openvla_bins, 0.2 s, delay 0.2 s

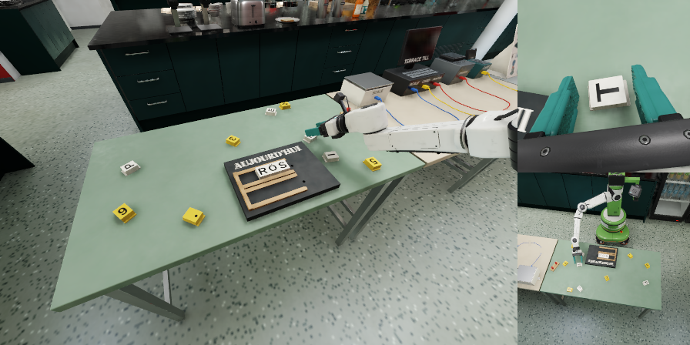R 221 -172 764, -52 -3 85, 76 -48 44, 60. Base. Head -29 47. Camera 495, 0 -68 -73

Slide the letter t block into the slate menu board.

128 132 132 128 128 128 162 128 128 128 128 128
